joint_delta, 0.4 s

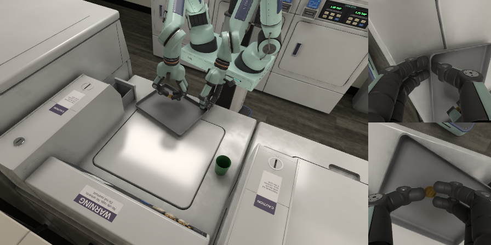R joints -30 50 -6 68 -39 84 -106, 652 26 38, 1 0 -100, -39 92 0, 12, tips 0 -19 158, 15 16 160, -15 16 160. L joints -64 34 -65 121 20 25 152, 591 169 25, 42 -3 -91, 90 -6 42, 1, tips 0 14 176, 15 -10 178, -15 -10 178. Torso joints 435. Camera 1260 484 737, -56 -35 -75, -58 81 6

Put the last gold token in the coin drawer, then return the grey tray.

R543502489393467589388488t500502498i500497499m500499499 L499500500501501498501499t500492497i500507497m500505498
